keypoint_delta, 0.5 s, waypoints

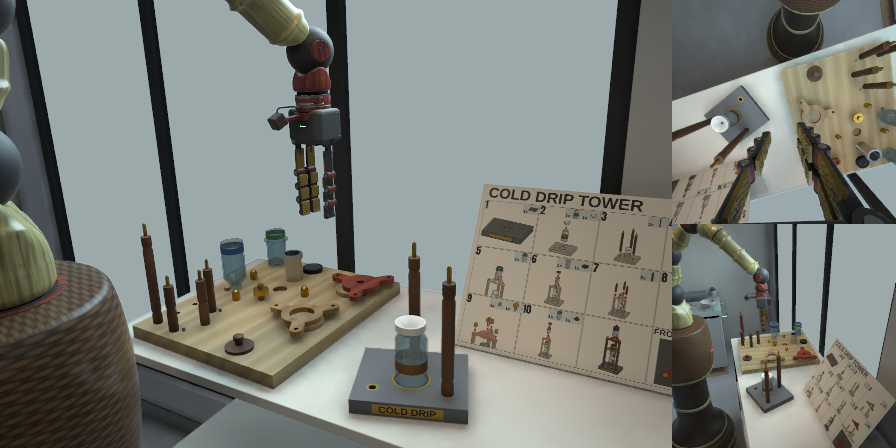R -44 278 1040, 1 100 0, -68 0 73, 42. Base. Camera 1403, -1 29 96, 100 4 0

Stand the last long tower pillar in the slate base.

R313495567499501499499500500 B500500500
